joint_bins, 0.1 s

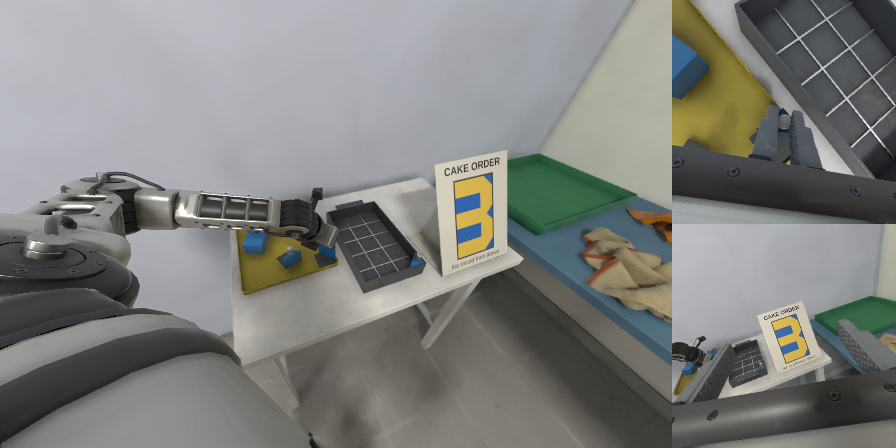R joints 6 37 60 136 -76 84 -12, 329 -321 432, 80 60 -7, 60 -80 2, 110. L joints 43 69 -68 117 -146 59 64, 460 310 67, 57 5 -82, 9 -100 0, 13. Torso joints 463. Head 34 42. Camera 109 47 523, 62 42 -67, 56 -83 0

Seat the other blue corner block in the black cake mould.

128 128 128 128 128 128 128 255 134 128 131 128 136 133 122 1 128 128 128
